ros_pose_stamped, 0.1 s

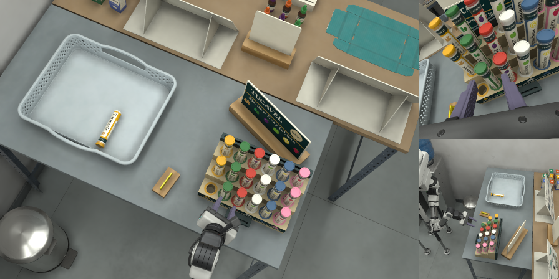R 619 -343 1057, 81 -16 -56, -33 -92 -22, 41. Base. Camera 244 -262 2494, 37 1 -93, 19 -98 7
pose: {position: {x: 0.6195, y: -0.3430, z: 1.0575}, orientation: {x: -0.860, y: 0.204, z: -0.467, w: 0.018}}
gripper: {position: 0.0410}
base: {forward: 0.0000, left: 0.0000, turn_left: 0.000}

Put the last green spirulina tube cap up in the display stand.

pose: {position: {x: 0.6262, y: -0.3390, z: 1.0669}, orientation: {x: -0.884, y: 0.250, z: -0.394, w: 0.034}}
base: {forward: 0.0001, left: 0.0000, turn_left: 0.000}
